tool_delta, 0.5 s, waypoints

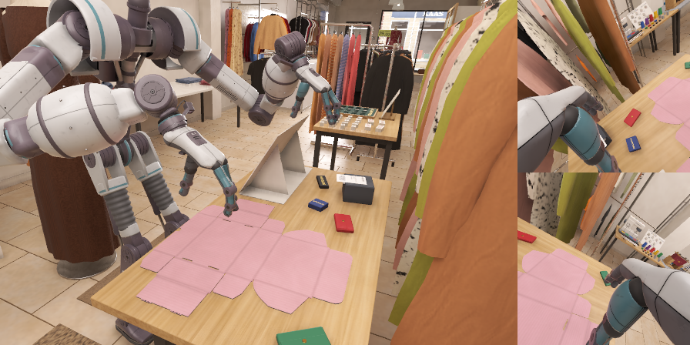R -109 349 679, 0 100 0, 86 0 -51, 119, tips 21 -14 152, 30 130 154, 6 130 155. L 196 243 1109, 0 100 0, -86 0 51, 119, tips 21 14 152, 30 -130 154, 6 -130 154. Base. Camera 581, 1 38 92, 100 -4 0

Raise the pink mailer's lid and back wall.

R499500501500500500500 L501500500500500500500t500500500i500500500m500500500 B480421537
